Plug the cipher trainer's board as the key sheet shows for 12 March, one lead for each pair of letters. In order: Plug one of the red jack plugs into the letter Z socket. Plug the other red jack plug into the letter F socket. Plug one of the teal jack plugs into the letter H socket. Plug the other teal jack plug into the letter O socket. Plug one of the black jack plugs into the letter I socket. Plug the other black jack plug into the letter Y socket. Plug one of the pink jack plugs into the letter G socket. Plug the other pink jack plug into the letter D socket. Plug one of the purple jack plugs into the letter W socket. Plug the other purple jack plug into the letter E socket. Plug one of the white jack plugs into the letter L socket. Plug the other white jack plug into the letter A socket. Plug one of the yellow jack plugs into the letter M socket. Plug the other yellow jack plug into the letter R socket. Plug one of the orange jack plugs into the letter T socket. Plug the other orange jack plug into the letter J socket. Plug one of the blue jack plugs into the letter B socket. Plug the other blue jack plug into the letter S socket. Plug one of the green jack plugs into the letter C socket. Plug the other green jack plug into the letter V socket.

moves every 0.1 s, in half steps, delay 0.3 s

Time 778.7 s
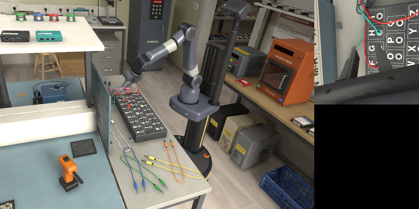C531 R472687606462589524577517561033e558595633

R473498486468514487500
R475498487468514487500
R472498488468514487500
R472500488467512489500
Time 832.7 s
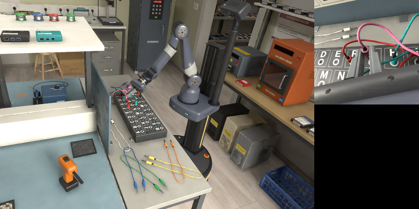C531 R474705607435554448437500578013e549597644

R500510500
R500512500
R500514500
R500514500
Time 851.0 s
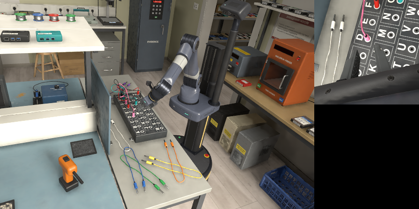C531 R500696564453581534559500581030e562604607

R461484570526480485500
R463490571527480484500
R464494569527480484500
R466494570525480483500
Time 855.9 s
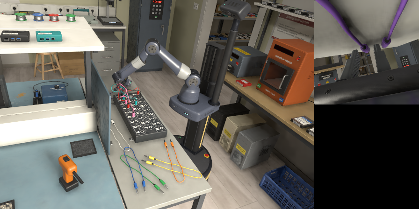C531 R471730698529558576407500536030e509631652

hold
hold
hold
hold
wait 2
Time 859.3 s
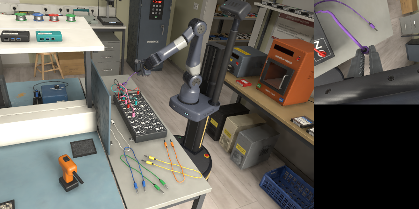C531 R489684656457571556470430565012e576590647

R520502449470506519500
R520502449468504518500
R523504448466504517500
R523506448467506515500
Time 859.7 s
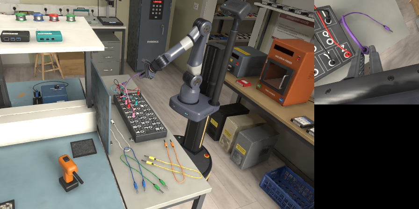C531 R494684643445572542487443581012e583589650

R521506447467506512500
R522510445466506509500
R523514444464508506500
R525520440463508503500
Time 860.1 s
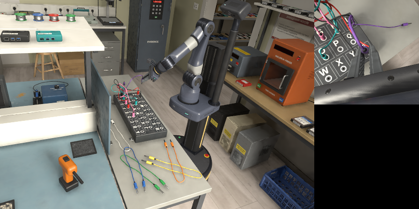C531 R499685631437573527497463593012e589589653

R526530439465508499500
R526542439468510494500
R523556448476510490500
R517564461487508487500
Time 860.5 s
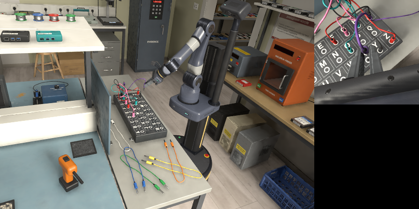C531 R504689618434574511504489599012e589589654

R509556478498504487500
R504540490504502490500
R503522499503500495500
hold
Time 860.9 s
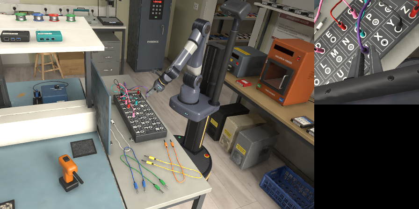C531 R508701608440580505511502599012e581589646

hold
hold
R496506502
R496510502503500499500
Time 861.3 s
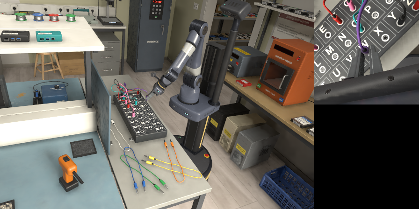C531 R508705607443582506511500599012e577590641

R498512503
R499510502
R499512502
R499514502
R502516501
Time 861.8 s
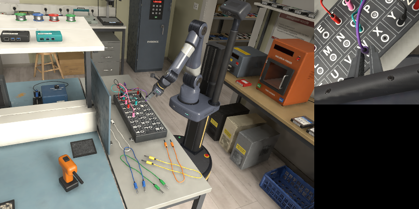C531 R508707608443582507511499599012e575590640

R502514501
R499510502
hold
hold
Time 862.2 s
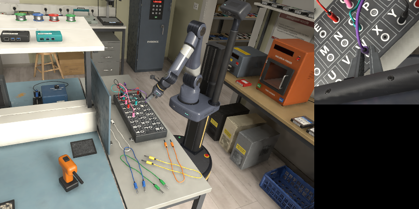C531 R508710608443582507511499599012e573591637

hold
R499508502
R499518502
R501524503
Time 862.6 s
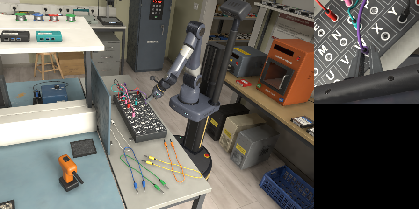C531 R508711608443582507511499599012e572591636

R501526503
R501526503
R499530502
R499524502
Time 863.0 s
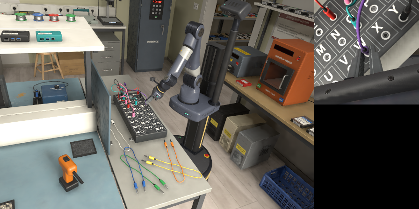C531 R508714608442581507511499599012e570592634

R499516502
hold
hold
R499508502
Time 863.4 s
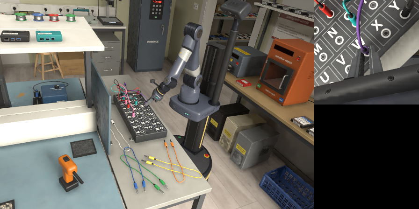C531 R508717608442581507511499599012e567593631

R501500503
R499496502
R499494502
R499492502
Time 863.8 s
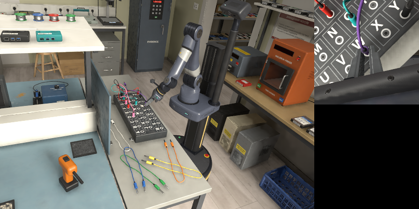C531 R508717608442581507511499599012e567593631

hold
hold
R499492502501500503515
hold
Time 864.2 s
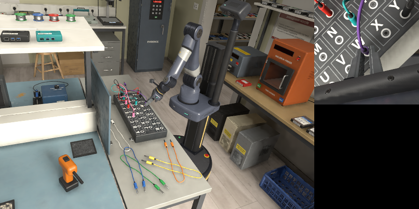C531 R508717608444582507511499599012e568593632

hold
hold
R502498501
R513488501
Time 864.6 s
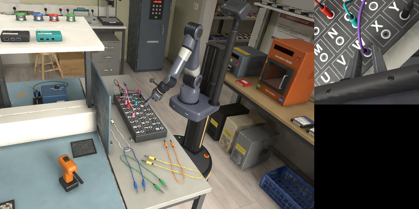C531 R508716608443582507511499599026e568593632

R527474498
R537452497
R544436497500500500503
R550422496
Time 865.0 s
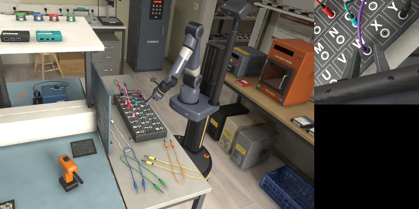C531 R510714608443582507511499599027e570592633

R545418500
R515428521507492504500
R481446545516484508500
R465466553525480506500
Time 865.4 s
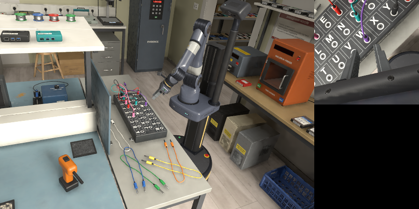C531 R519699606442581507511499599030e583589647

R461480556530480505500
R462490554534482502500
R463492552533484500500
R463494552534484498500
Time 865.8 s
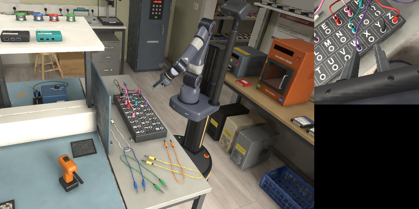C531 R516689615439578511499486599030e593590661

R465496553534484495500
R466496552533484492500
R467496550533484492500
R465496549534486491500
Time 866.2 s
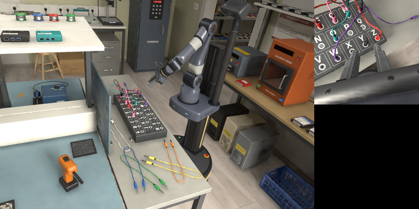C531 R509687627438575522486462591030e594590659

R467498550532486490500
R467498550533484488500
R468498548532484487500
R469498546530486486500
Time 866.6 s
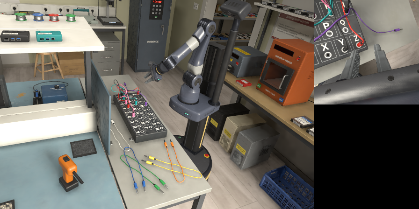C531 R502687638441573533472443577030e591589655

R466496547531486484500
R466498547531484484500
R468498548529484483500
R469498546528484482500
